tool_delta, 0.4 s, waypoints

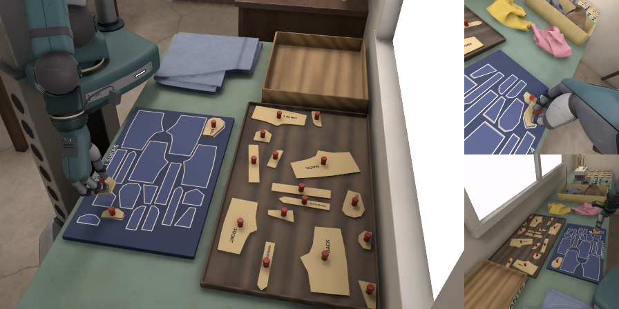R -267 660 648, 19 92 33, -14 36 -92, 7, tips 15 36 125, 24 57 126, 7 58 126. Base. Camera 738, 0 67 74, 100 0 0

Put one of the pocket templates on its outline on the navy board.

R489499501500502506493t500504499i499500500m500498499 B500500500
